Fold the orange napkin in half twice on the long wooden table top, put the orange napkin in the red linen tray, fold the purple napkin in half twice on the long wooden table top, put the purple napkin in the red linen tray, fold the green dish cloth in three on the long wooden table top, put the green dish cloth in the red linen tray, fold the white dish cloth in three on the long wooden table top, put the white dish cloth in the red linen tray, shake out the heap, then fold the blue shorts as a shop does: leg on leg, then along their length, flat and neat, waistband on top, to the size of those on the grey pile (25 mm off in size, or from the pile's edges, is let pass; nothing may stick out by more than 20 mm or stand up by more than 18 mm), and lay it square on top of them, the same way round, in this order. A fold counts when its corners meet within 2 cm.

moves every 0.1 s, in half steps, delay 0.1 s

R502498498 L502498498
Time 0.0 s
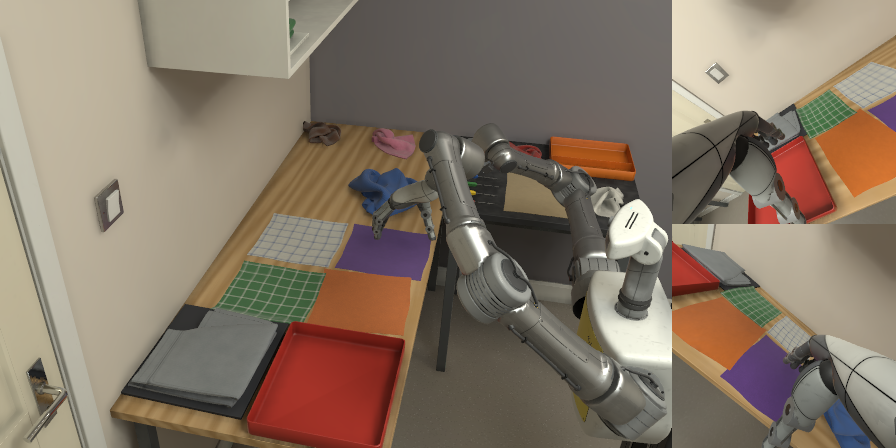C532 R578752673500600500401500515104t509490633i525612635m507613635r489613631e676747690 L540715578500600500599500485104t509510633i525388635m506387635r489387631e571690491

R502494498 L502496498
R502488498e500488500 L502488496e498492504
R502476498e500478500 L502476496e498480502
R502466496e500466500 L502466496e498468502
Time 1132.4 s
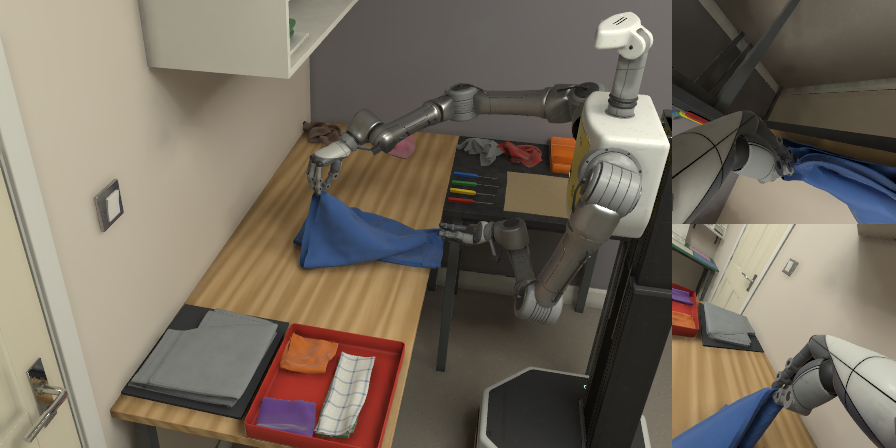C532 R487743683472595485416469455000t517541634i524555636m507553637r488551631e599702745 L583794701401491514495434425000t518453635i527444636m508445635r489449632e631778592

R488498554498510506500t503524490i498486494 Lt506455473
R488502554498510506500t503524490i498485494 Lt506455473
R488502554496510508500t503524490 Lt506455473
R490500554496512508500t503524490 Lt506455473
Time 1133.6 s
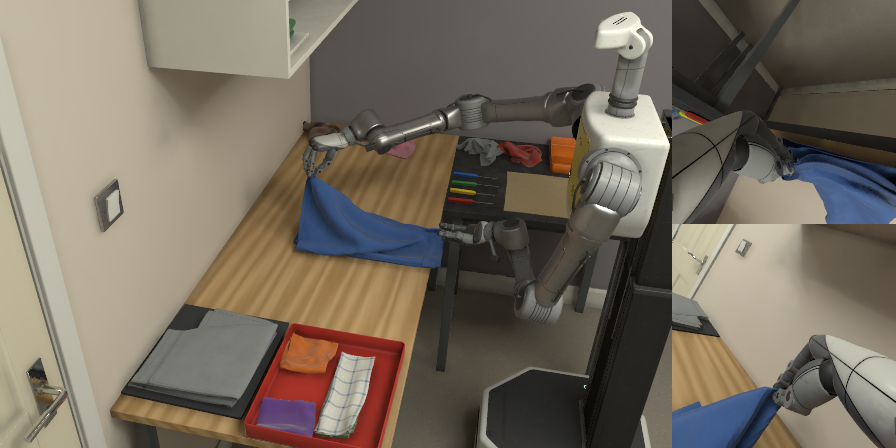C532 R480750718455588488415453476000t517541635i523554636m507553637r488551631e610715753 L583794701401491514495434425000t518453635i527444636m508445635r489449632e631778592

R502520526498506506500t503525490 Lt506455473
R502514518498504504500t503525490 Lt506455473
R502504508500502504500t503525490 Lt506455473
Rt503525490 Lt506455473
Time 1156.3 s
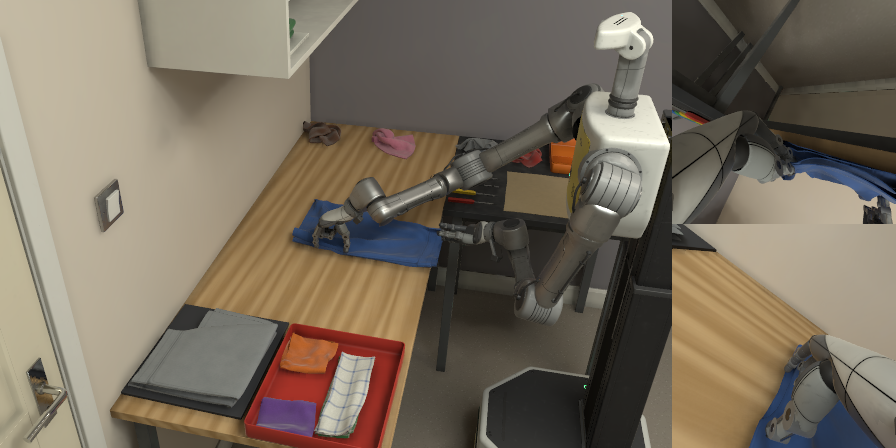C532 R496797686499600501405499531052t511505634i516597636m506547580r489544572e604743711 L583794701401491514495434425000t518453635i527444636m508445635r489449632e631778592

R502468502 Lt506455473
R502464504 Lt506455473
R502464504 Lt506455473
R500464510500498500500 Lt506455473
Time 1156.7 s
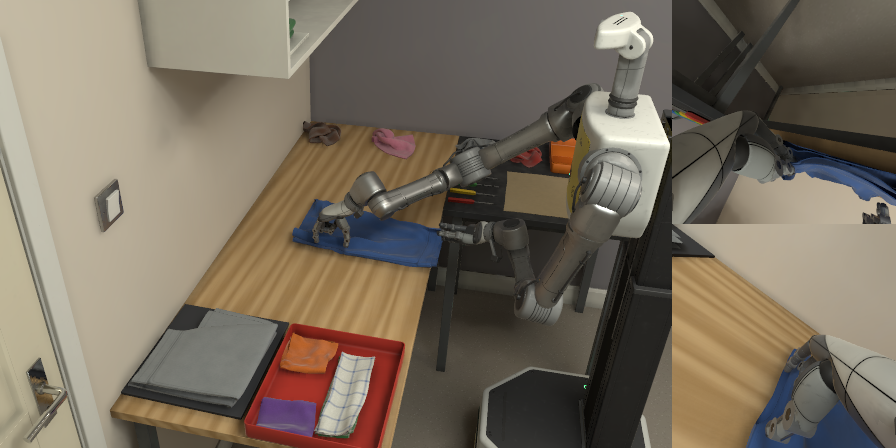C532 R496791687498600501405498531051t511505634i516597636m506547580r489544572e603741714 L583794701401491514495434425000t518453635i527444636m508445635r489449632e631778592

R500466518 Lt506455473
R500468526500498498500 Lt506455473
R500470530500498498500 Lt506455473
R500470536500498500500 Lt506455473
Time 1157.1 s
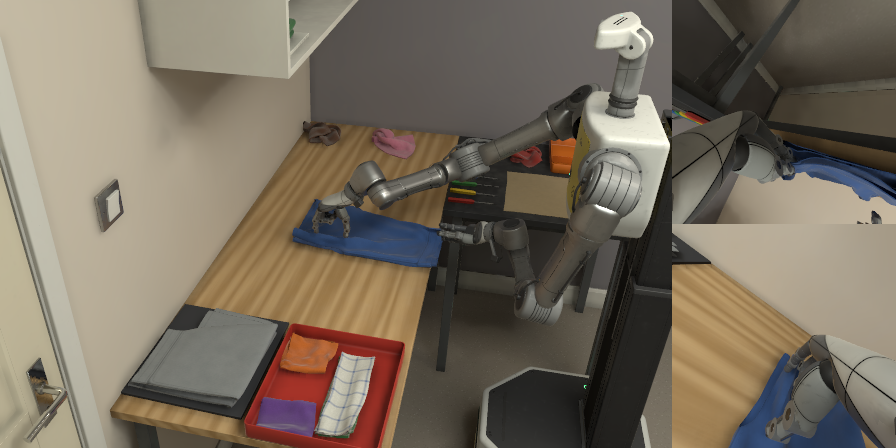C532 R495784691499600500405499530051t511505634i516597636m506547580r489544572e603739718 L583794701401491514495434425000t518453635i527444636m508445635r489449632e631778592

R500474540500498500500 Lt506455473
R500478542500498500500 Lt506455473
R500482542 Lt506455473
R500488536 Lt506455473
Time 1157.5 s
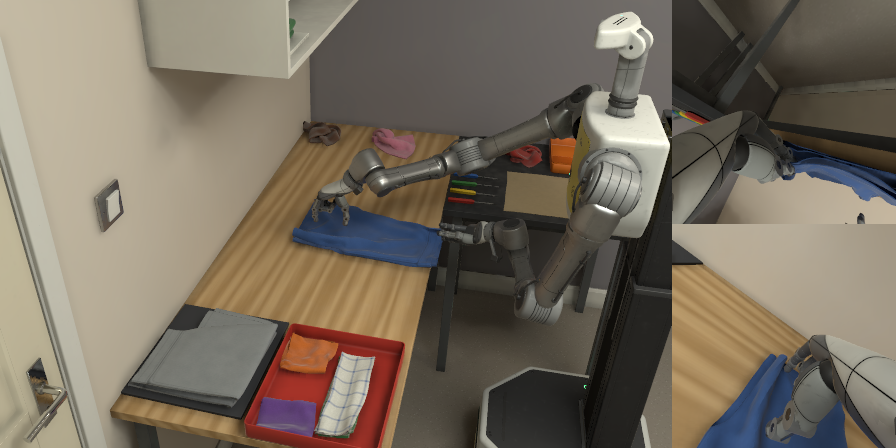C532 R495779700499600500404499528051t511505634i516597636m506547580r489544572e604737724 L583794701401491514495434425000t518453635i527444636m508445635r489449632e631778592

R500490530 Lt506455473
R500492516500498500500 Lt506455473
Lt506455473
R502498500 Lt506455473
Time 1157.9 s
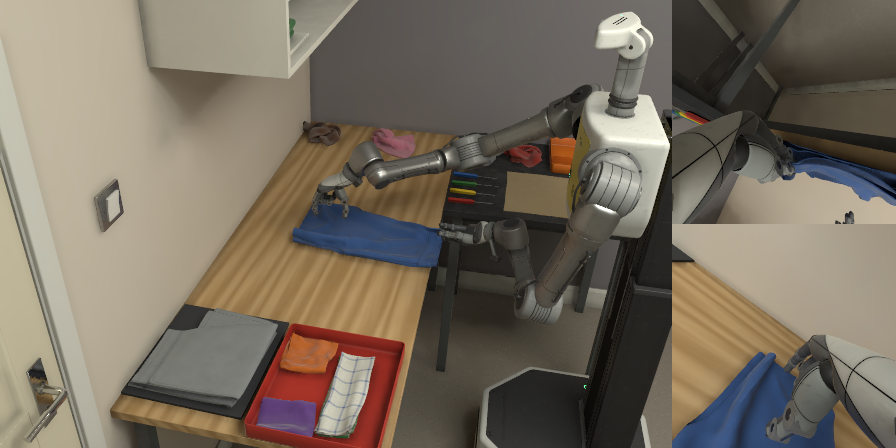C532 R495778706499600500404499528051t511505634i516597636m506547580r489544572e604736726 L583794701401491514495434425000t518453635i527444636m508445635r489449632e631778592

Lt506455473
Lt506455473
R502500500 Lt506455473
R500502502 Lt506455473
R500506506 Lt506455473
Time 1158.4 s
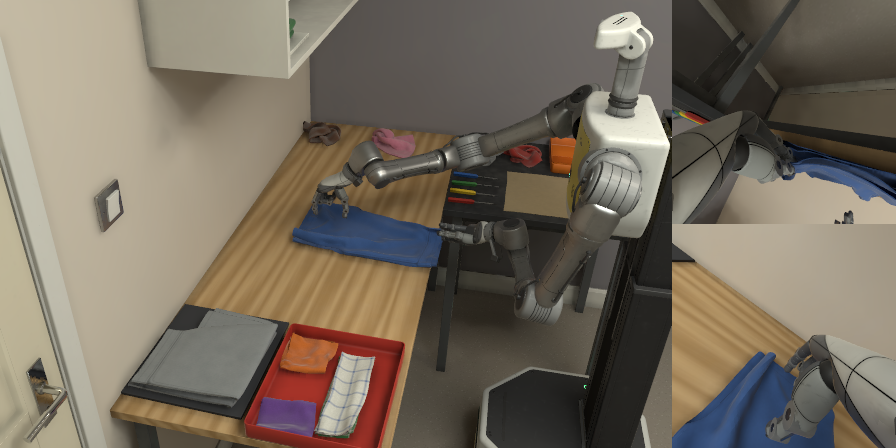C532 R495779706499600500404499528051t511505634i516597636m506547580r489544572e604736726 L583794701401491514495434425000t518453635i527444636m508445635r489449632e631778592

R498508508 Lt506455473
R498512512 Lt506455473
R498512512500498500500 Lt506455473
R498514512 Lt506455473
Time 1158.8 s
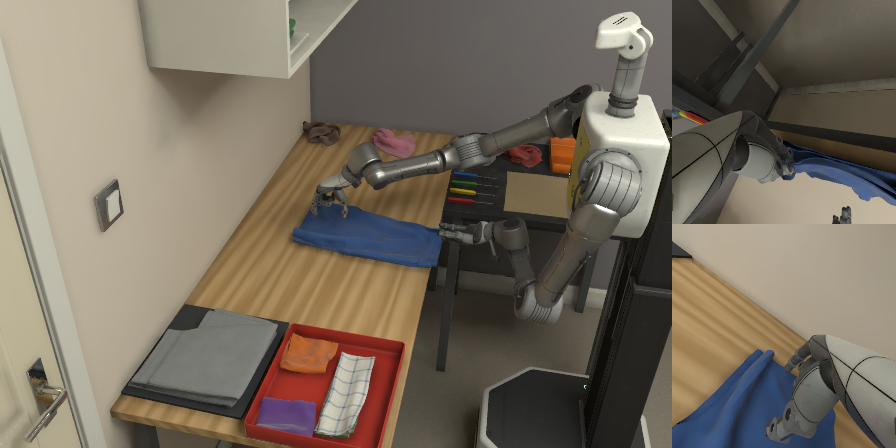C532 R494781709499600500404499527051t511505634i516597636m506547580r489544572e605736727 L583794701401491514495434425000t518453635i527444636m508445635r489449632e631778592

R498514510 Lt506455473
R498516508502498502500 Lt506455473
R498516506 Lt506455473
R498514504500498500500 Lt506455473
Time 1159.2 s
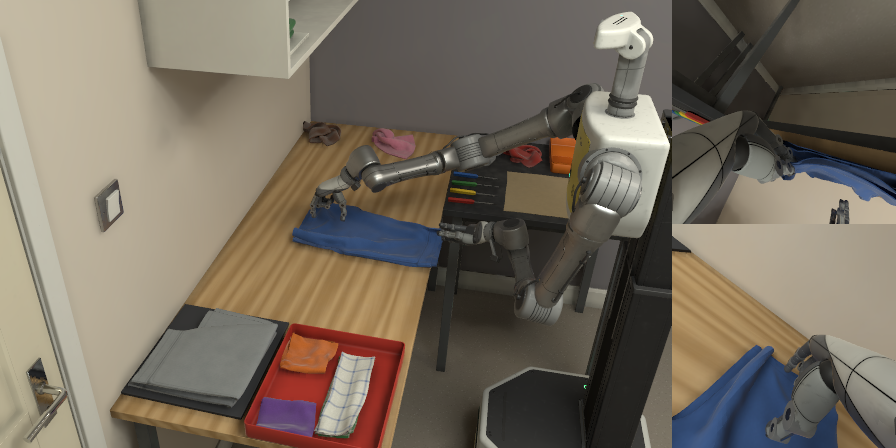C532 R493785711499600501403498526051t511505634i516597636m506547580r489544572e605737726 L583794701401491514495434425000t518453635i527444636m508445635r489449632e631778592

R498514504 Lt506455473
R498514502500498500500 Lt506455473
R500516500 Lt506455473
R500518498e496498494 Lt506455473
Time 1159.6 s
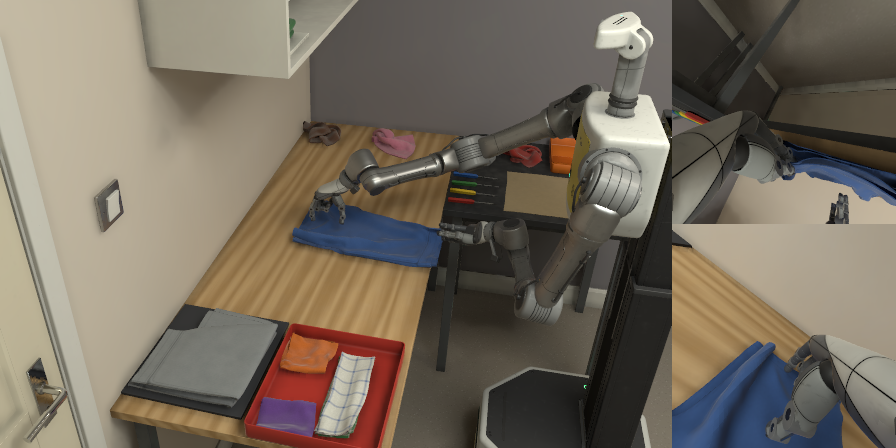C532 R492789712499600500403499525051t511505634i516597636m506547580r489544572e604737725 L583794701401491514495434425000t518453635i527444636m508445635r489449632e631778592

R500520498 Lt506455473
R500520496 Lt506455473
R500520494 Lt506455473
R500518494 Lt506455473
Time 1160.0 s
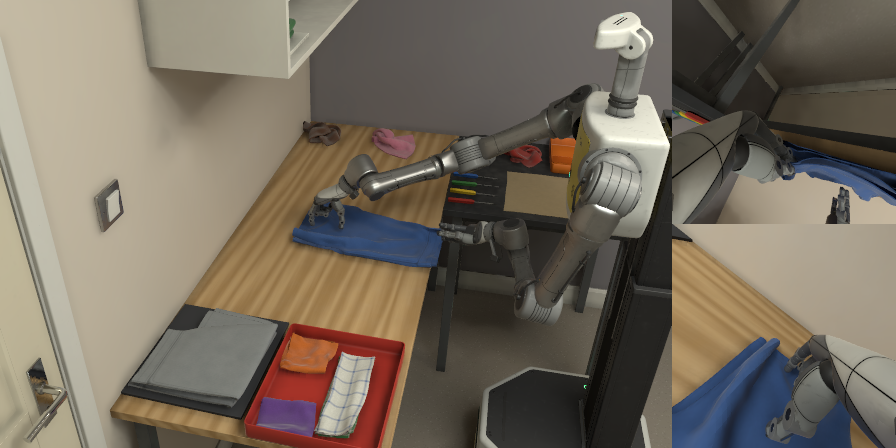C532 R492794712499600500403499525051t511505634i516597636m506547580r489544572e604737723 L583794701401491514495434425000t518453635i527444636m508445635r489449632e631778592

R500514494 Lt506455473
R500510490 Lt506455473
R498504484 Lt506455473
R498502480 Lt506455473
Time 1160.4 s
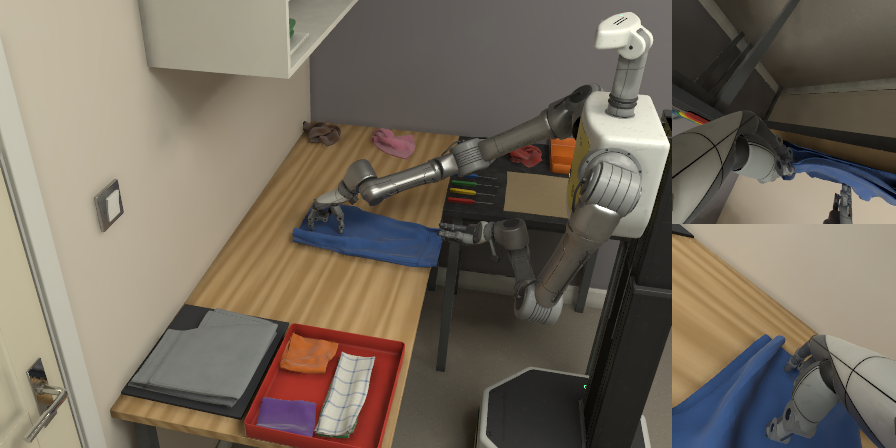C532 R491797710499600500403499525051t511505634i516597636m506547580r489544572e603738721 L583794701401491514495434425000t518453635i527444636m508445635r489449632e631778592

R498500478 Lt506455473
R498498478 Lt506455473
R496498478 Lt506455473
R496498478 Lt506455473
